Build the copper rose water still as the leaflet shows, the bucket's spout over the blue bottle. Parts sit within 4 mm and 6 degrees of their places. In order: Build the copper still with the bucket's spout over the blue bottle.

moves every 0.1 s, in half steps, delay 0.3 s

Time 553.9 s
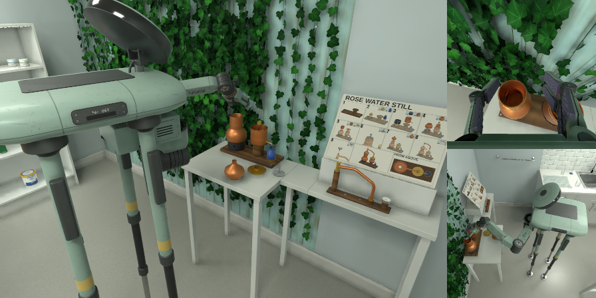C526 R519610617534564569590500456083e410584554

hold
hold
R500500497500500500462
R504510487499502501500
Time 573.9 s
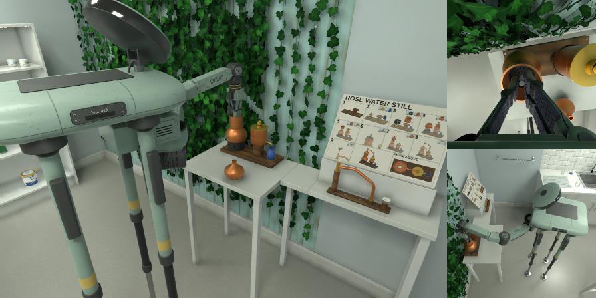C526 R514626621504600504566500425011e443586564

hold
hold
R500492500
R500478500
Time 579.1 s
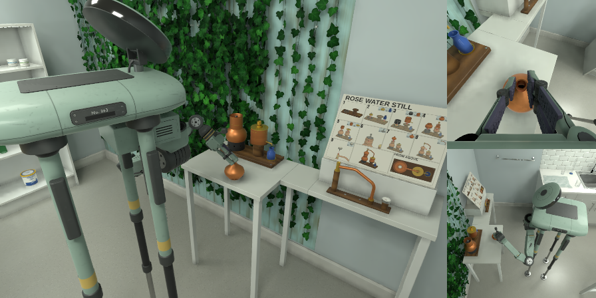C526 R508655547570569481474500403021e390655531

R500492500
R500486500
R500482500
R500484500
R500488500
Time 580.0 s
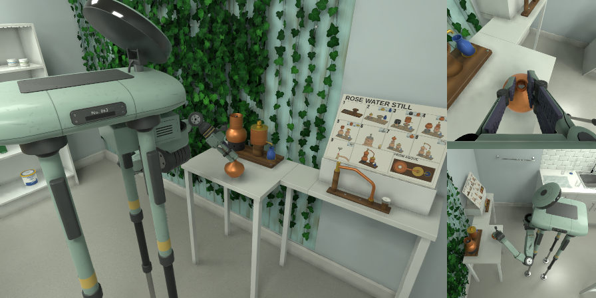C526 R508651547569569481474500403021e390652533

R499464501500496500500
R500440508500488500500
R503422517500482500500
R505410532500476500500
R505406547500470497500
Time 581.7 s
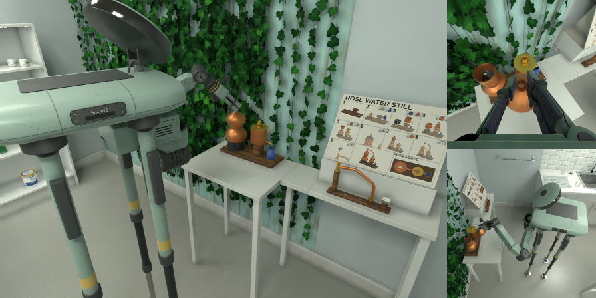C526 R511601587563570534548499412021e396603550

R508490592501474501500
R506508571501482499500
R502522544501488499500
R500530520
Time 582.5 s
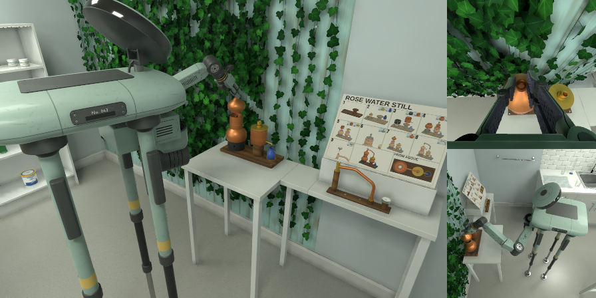C526 R513596620548569554576499435021e408592556

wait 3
R500508500
R499518499
R499522499
R500518500
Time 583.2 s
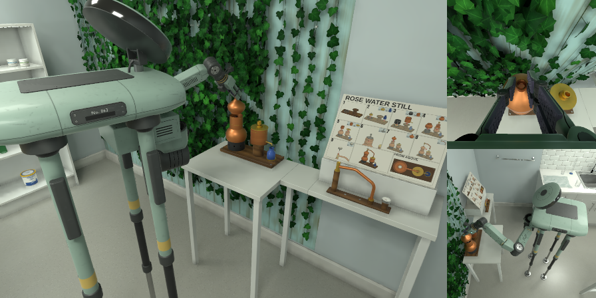C526 R513597620547569555576500435021e408592556

R500518500
R501516499
R501510499
R500502500
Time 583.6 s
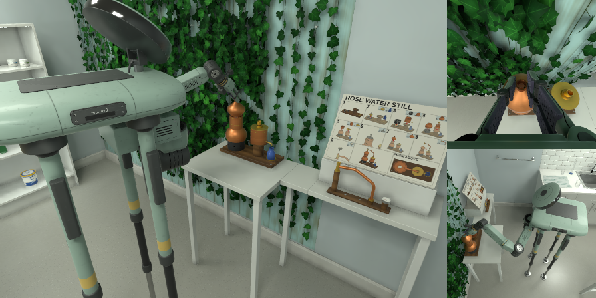C526 R513601620547569555576500435021e407595556

hold
hold
R500500500500500500512
hold
hold
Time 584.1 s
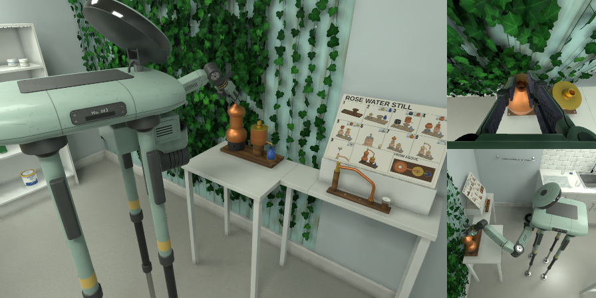C526 R513603620547569555576500435021e407596556

hold
hold
hold
R497494497
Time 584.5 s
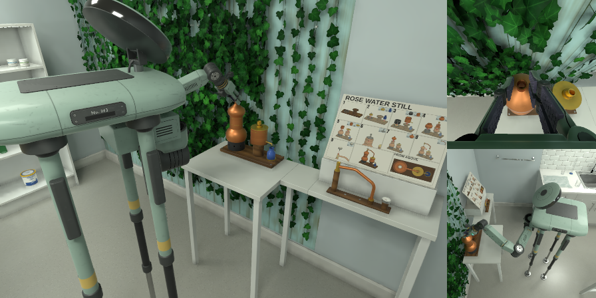C526 R513603620547569555576500435033e407596556

R491482492
R494472480
R503472469503502503500
R518480453504506507500
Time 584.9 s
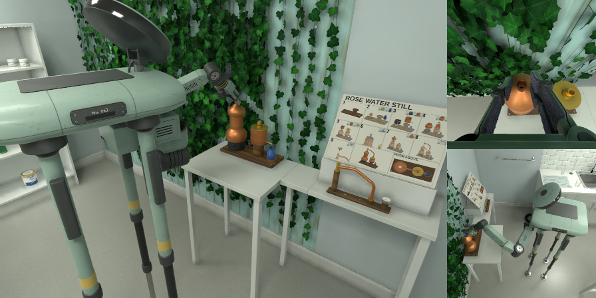C526 R513603619547569555576500435034e407596556

R539492437507510510500
R554502425510514510496
R564508417513516513500
R564512417513518515500
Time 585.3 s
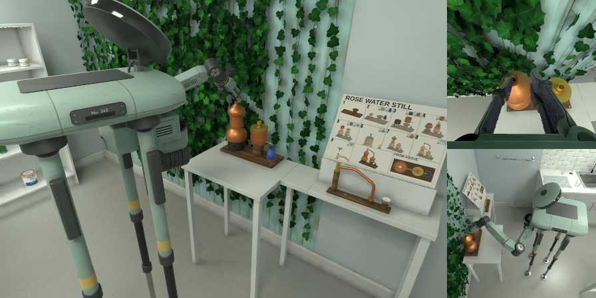C526 R515598611546569555574504433034e406592555

R567514417514520517500
R569516419516522518500
R567518420516522518500
R567518420517522520500e575490518
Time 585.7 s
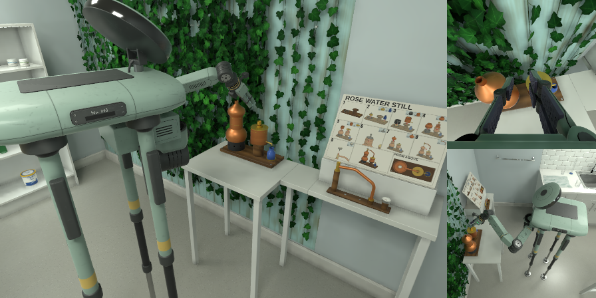C526 R529600594546569556564518425030e413585556

R567518420519524518500e584504520
R570520420517524520500e589498515
R569520422519524521500e595502512
R566518424520524520500e593500505
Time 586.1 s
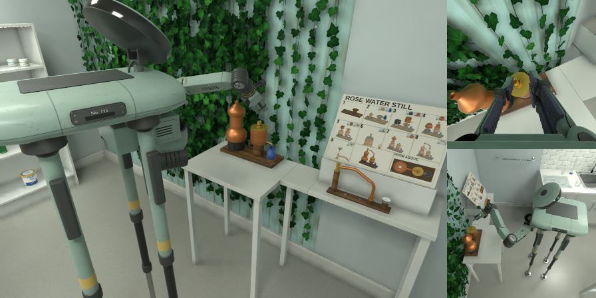C526 R544603577545568557547536419030e427579559

R567522426520526520500e596506502
R566520427519526521500e599508496
R563522427517524520500e595498486
R564522426519524521500
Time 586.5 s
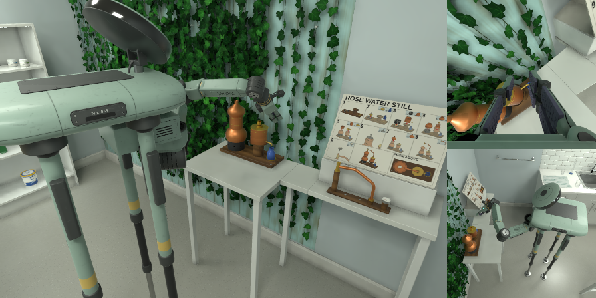C526 R559608561545567559526553419030e447580562

R566520427520524520500e593494474
R566520427519524518500e596514474
R567524426517526520500e594512467
R566524427519526521500e586498458
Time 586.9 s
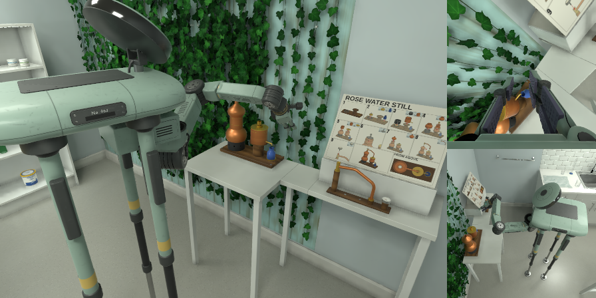C526 R573612545545567559502566425030e468578559

R567524426520524520500
R570526426519524518500
R571526424519526518500
R573528423517524520500
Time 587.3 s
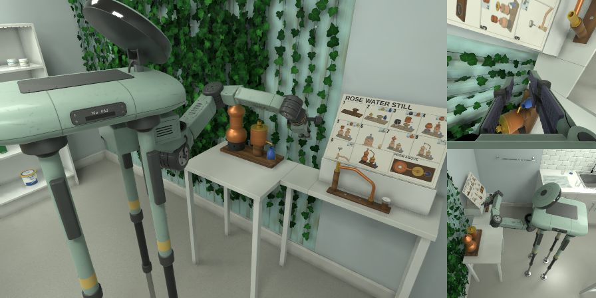C526 R588617530546565560478574436029e488580552

R571528424516522518500
R570530426516522515500
R573532426516522515500
R576534426514520514500
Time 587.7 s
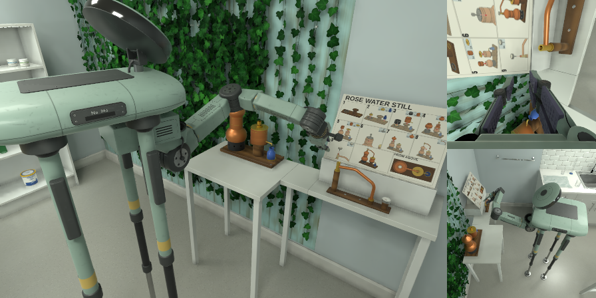C526 R604623514546564561457577452030e506579539

R573534431511518514500
R569538439510516513500
R560538453509514508500
R548538471506510506500
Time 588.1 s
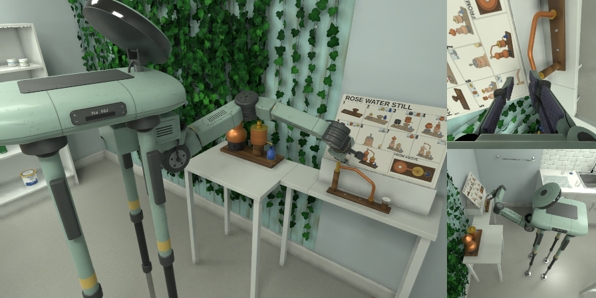C526 R620630498548563561442575468030e521583523

R530532495503506503500
R514524506
R506510506
hold
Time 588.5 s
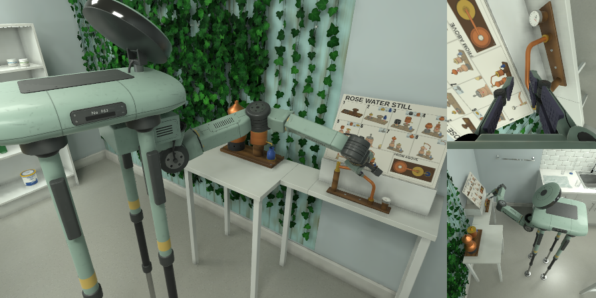C526 R632638490548563561434572478030e531589508

hold
hold
hold
hold
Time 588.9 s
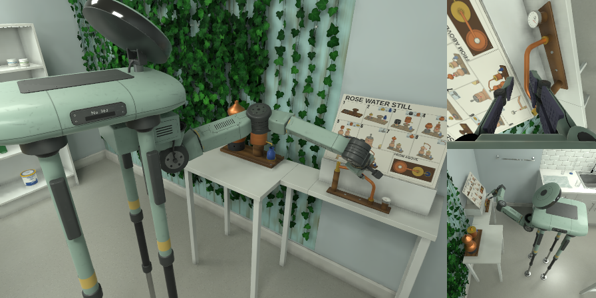C526 R633640491548563561434572478030e531591508

hold
R507512507
R511524514
R516534518
R516534518501502499500
R513528515
R509522511
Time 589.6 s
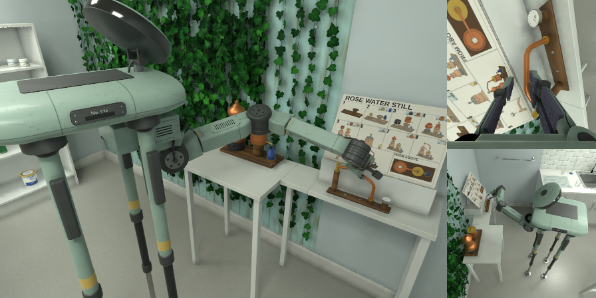C526 R634642492548563561434572478030e532593508

R506514506
R501504501
hold
hold
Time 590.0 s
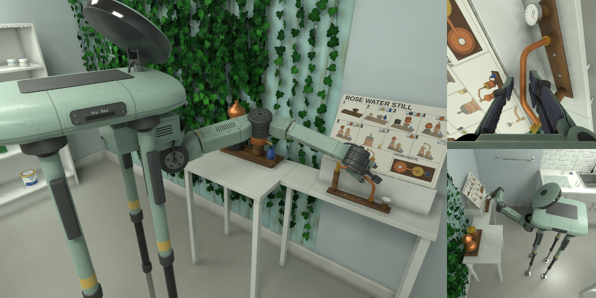C526 R637648496549562561434572479029e532596508

hold
R500500500500500500470
hold
hold
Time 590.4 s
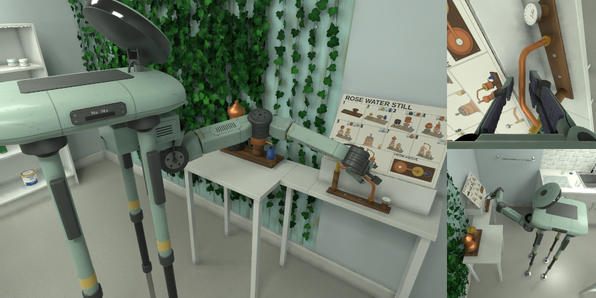C526 R637649496549562561434572479030e532597508

hold
hold
hold
hold
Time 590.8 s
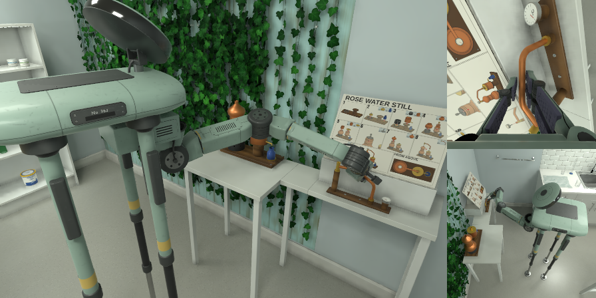C526 R637649496549562561434572479012e532597508

hold
R500494500
R500480500
R500470500
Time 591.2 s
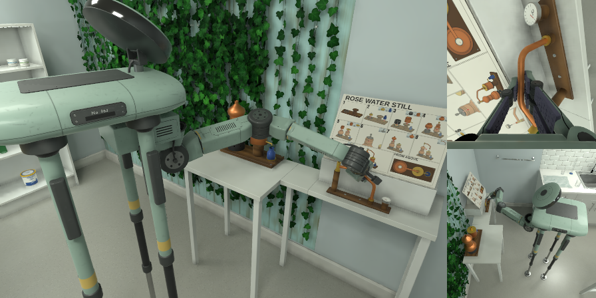C526 R637649496549562561434572479010e532597508

R500468500
R500476500
hold
hold
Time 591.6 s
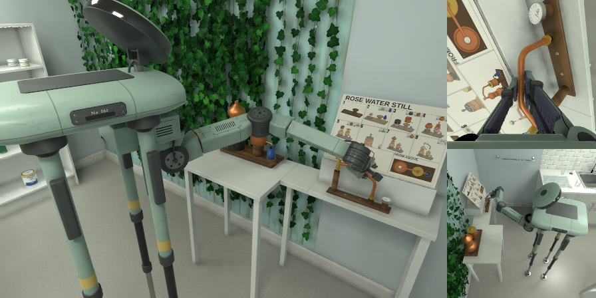C526 R637645496549562561434572479010e532595508

hold
R499484501
R494466506
R480448520
R466442534
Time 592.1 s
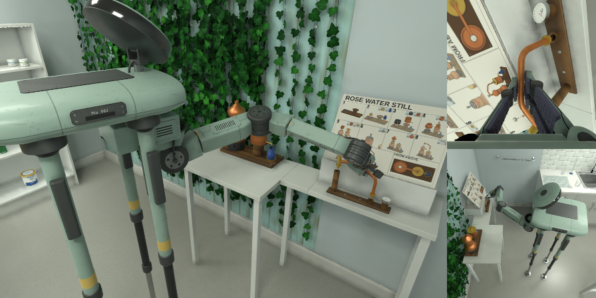C526 R637643496549562561434572479010e532593508

R452438554e458462565
R441444566
R436448574e443474581
R433450574e440486581
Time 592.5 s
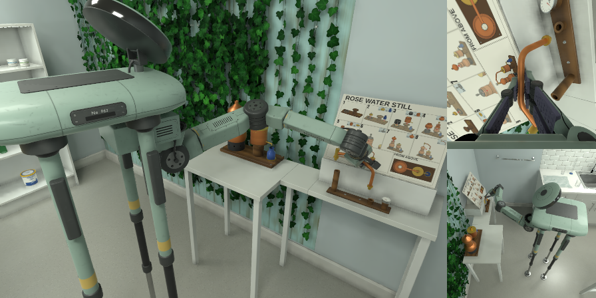C526 R633633500550562561434573479010e528587513

R431456576e436488577
R431458578e434500576
R430460577e431502570
R430462580e423494564
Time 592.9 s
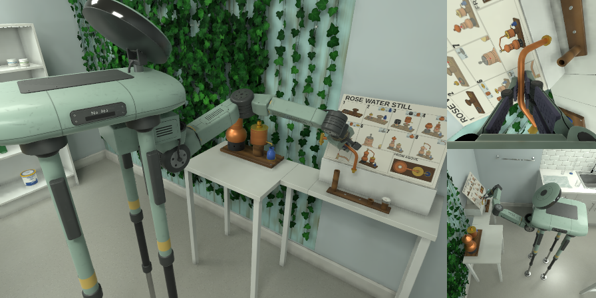C526 R619622514550562560434573479010e516582530

R429464578501498499500
R429466578
R429466578e417506550
R430468580e420524550
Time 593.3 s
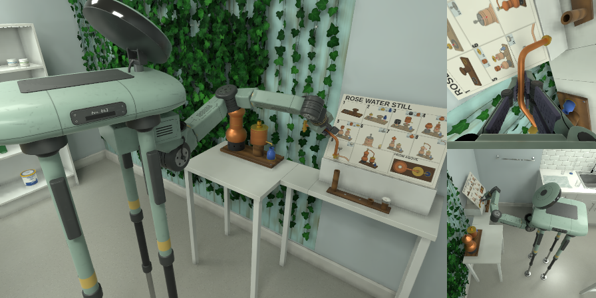C526 R604613530550562560434573479010e500581545

R430470580500500500500e417520545
R429470581e411510536
R427470580e407506529
R427472580e410508523
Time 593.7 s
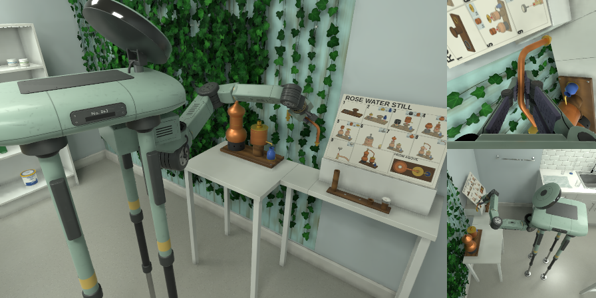C526 R589606546550562561435573479010e482581556

R427472580
R429476578
R427476580503500500500
R429478578
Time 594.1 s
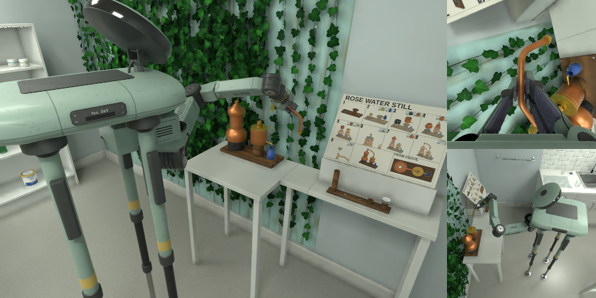C526 R573599563551561561435573480010e462583562

R429480578
R427482580
R427484580e424514492
R427488580e429514489
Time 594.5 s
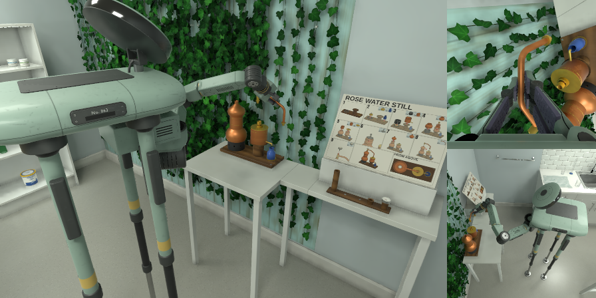C526 R557594580551561561435574481010e443586564

R437498570
R450508554
R471518533
R486524517
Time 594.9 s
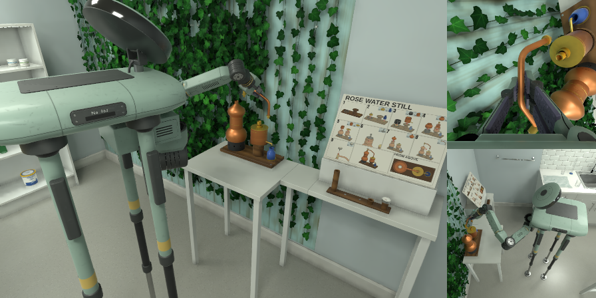C526 R541591597551561561435574481010e427589562

R496518504
hold
hold
hold
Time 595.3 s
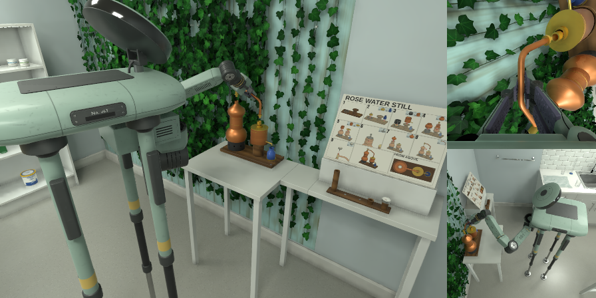C526 R533595605551561561435574481010e420594561

hold
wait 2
R500508500503502497500
R499516501504502496500
R499522501503502497500
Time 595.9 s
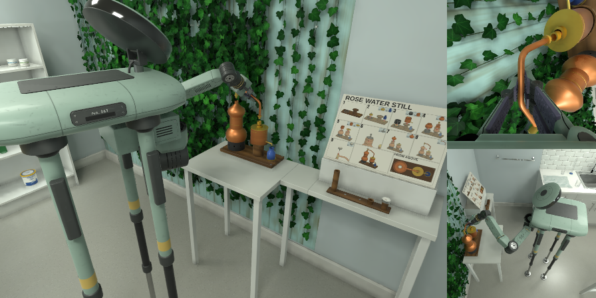C526 R533595605550561561435574480010e420594561

R500520500
R500520500
R500518500
hold
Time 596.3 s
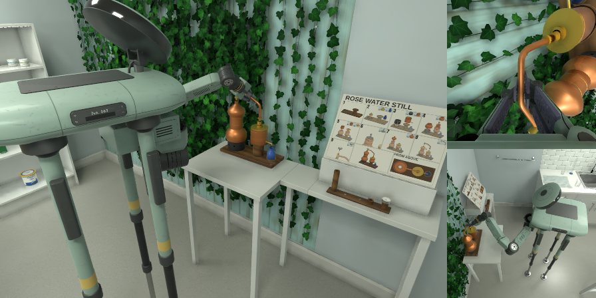C526 R533599605553559562436575483010e418597561

R500502500
hold
hold
R500500500501500499519
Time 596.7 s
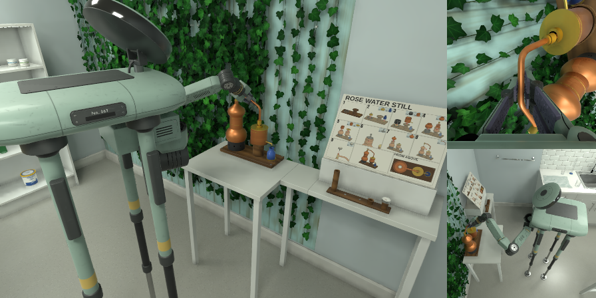C526 R533602605552559562436575483010e417599561

hold
R500500500500500500500
hold
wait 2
R496494496
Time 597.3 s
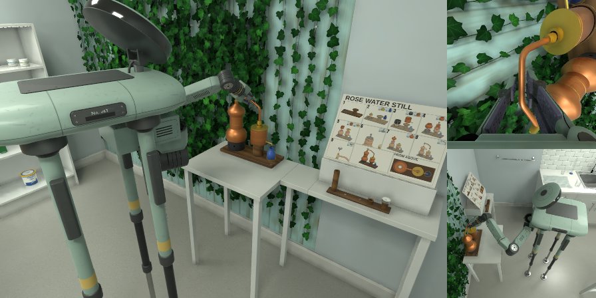C526 R533602605553558562437575483022e417600561

R491482489
R486466483
R484458479
R488462472
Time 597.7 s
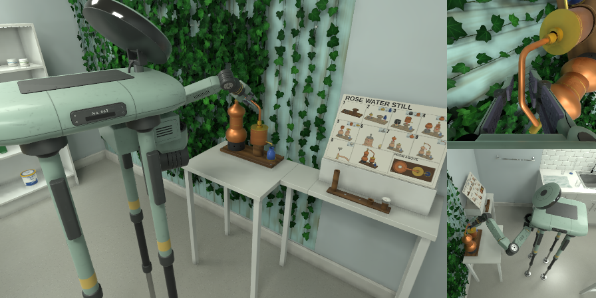C526 R533602605553558562436575483030e417599561

R503472463497498497500
R522488449493496496500
R543506433489494494500
R559518423486492492515
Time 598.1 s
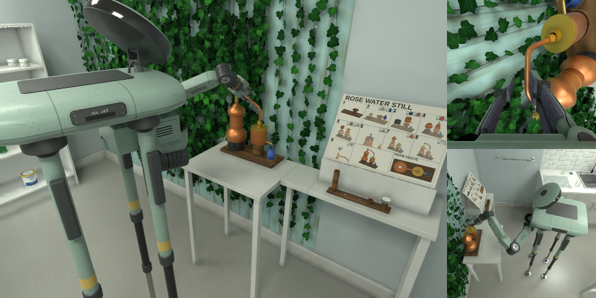C526 R530594600553558562437575483030e415595560

R566524419482490490500e569492518
R567528417480488489500
R569530419480488489500
R571534419479488487500
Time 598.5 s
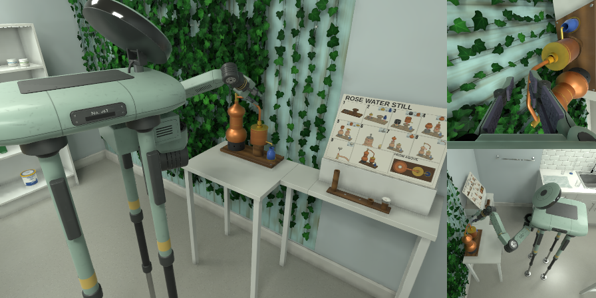C526 R539594587553560560441577475030e423591561

R570534420477488486500
R570534420477486486500
R571534422474486486500
R571536422474486486500e590518496
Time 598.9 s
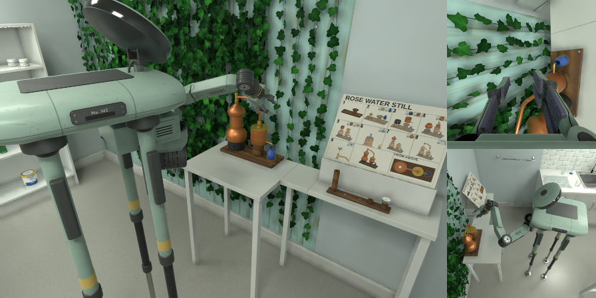C526 R554600569553564555451577458045e440589564

R571536422473486485500e592524492
R571536422474486483500e589524486
R571536422474486483500e588526482
R571538424473484485500
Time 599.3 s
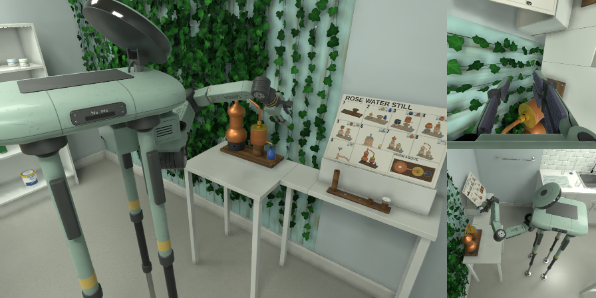C526 R569608553555568549465572440045e459590565

R571538424472484483500
R571540424474486483500
R571538424474486483500
R573540423473486482500
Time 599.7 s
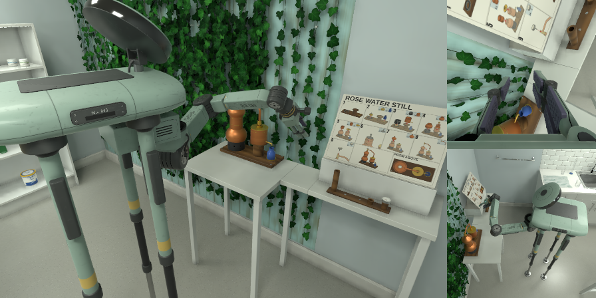C526 R585616536558570542481562424045e479596561

R571540424474486483500
R573540426474486483500
R573540426474486483500
R571540427476486485500
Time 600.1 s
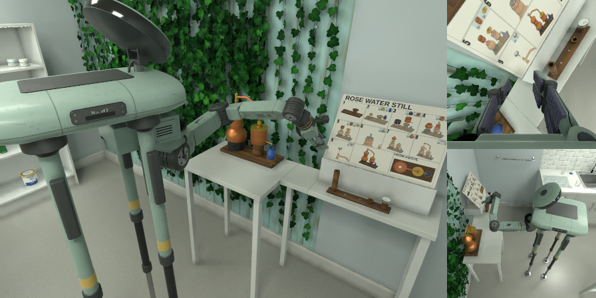C526 R601624520562570535497547412045e495603554

R574542427476488485500
R573542431477488486500
R573544431480488486500
R574546430482490487500
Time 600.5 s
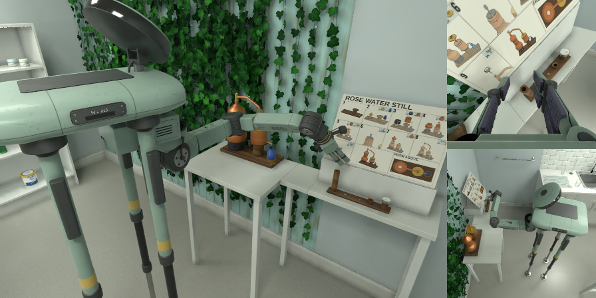C526 R617633504566569530512529405045e510611544

R574546433482490487500
R573546437483490489500
R567548448486492489500
R553544466491496492500
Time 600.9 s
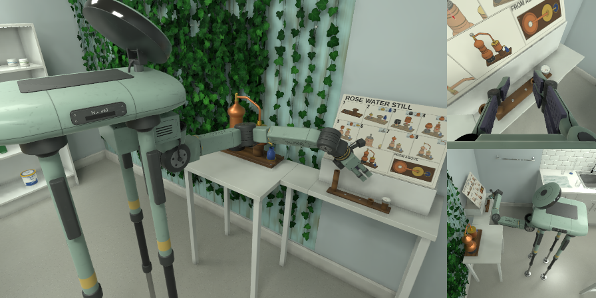C526 R633643489570567525523513403045e522618531

R535538487496498496500
R521522498497500497500
R509510503
hold
